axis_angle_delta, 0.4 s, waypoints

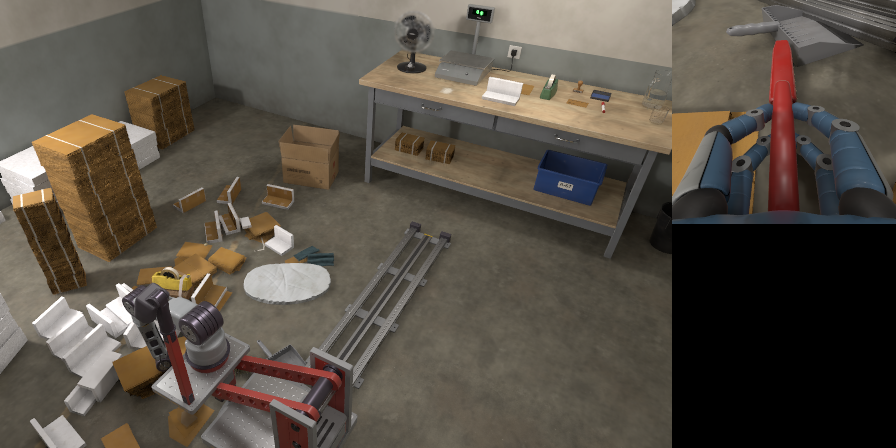R 503 -177 62, -57 -59 -58, -72 70 0, 15, tips 18 -16 146, 18 15 146, -18 4 145, -18 -5 146. Base. Camera -799 861 2169, 39 -69 -61, -87 -50 0

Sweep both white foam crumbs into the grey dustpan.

position: -2.6 5.3 0.1; rotation: -0.05 0.06 1.00 3.5; gripper: 0.0; thumb: 0.0 2.9 -1.5; index: 0.1 -4.2 -2.9; middle: 0.0 -3.7 -3.0; ring: 0.0 3.8 -2.9
base: 0.0 0.0 0.0
